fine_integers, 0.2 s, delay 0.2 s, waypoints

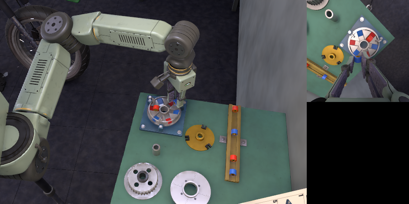R 663 146 956, 0 0 -100, -34 94 0, 19. Base. Camera 509 -369 1694, 9 57 -82, 99 -17 -1
66259,14563,95600,-5393,30909,12,1930,0,0,0

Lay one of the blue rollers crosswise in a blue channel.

62024,18546,94914,-2729,31275,34,1546,2,8,1
